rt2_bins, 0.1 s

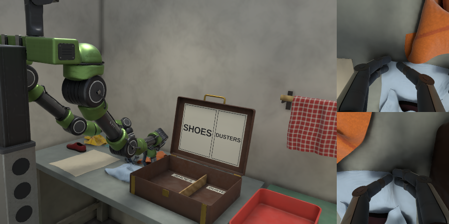R 665 -73 794, 0 0 -100, 0 -100 0, 0, tips 0 -9 142, 12 8 143, -12 10 143. L 681 82 797, 0 0 -100, 0 -100 0, 13, tips 0 16 146, 12 -12 147, -12 -16 147. Base. Camera -602 -1075 1532, 80 56 -23, 58 -81 5

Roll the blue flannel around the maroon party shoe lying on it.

0 128 129 128 128 128 128 255 128 129 128 128 128 128 128 128 128 128 127 128 128 128 128 250 128 127 128 128 129 128 128 129 128 128 128 128
